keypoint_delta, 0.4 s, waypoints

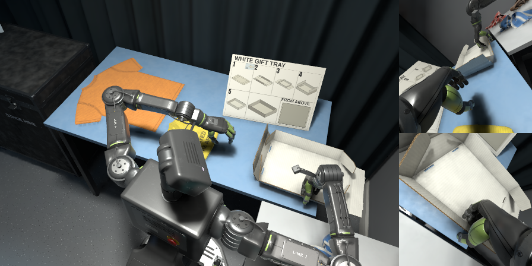R 432 1061 539, -13 93 -35, 27 37 89, 38, tips 15 20 124, 21 73 125, 4 73 125, -12 74 122, -28 75 110. L 114 987 757, 31 95 -2, -95 31 9, 42, tips 15 -19 125, 21 -75 125, 4 -75 125, -12 -76 122, -28 -78 109. Base. Camera 1892, 1 78 63, 100 -1 0

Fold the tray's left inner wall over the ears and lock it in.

R500500500503505510497497492t500505500i500494500m500494500r500494500l500495500 L500500500505499499496501500t500500500i500500500m500500500r500500500l500500500 B500500500
